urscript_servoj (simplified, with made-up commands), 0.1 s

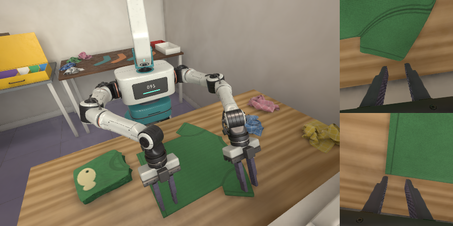R joints 105 15 -104 53 -84 74 -145, 687 -138 857, 34 1 -94, -5 100 -1, 38. L joints 100 11 -102 40 -91 65 -148, 757 159 858, 50 1 -87, -2 100 0, 38. Torso joints 195. Base. Camera 964 -215 1450, -76 29 -59, 40 91 -6
right: servoj([1.8243, 0.2625, -1.8158, 0.9238, -1.4709, 1.2940, -2.5317])
right: rq_move(179)
left: servoj([1.7498, 0.1879, -1.7862, 0.6927, -1.5907, 1.1385, -2.5810])
left: rq_move(180)
set_torso([0.195])
set_base([0.000, 0.000, 0.0000])

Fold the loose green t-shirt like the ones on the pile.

right: servoj([1.8040, 0.2600, -1.8204, 0.9196, -1.4794, 1.2750, -2.5305])
left: servoj([1.7331, 0.1961, -1.7927, 0.7082, -1.6006, 1.1190, -2.5678])
set_base([0.000, 0.000, 0.0004])
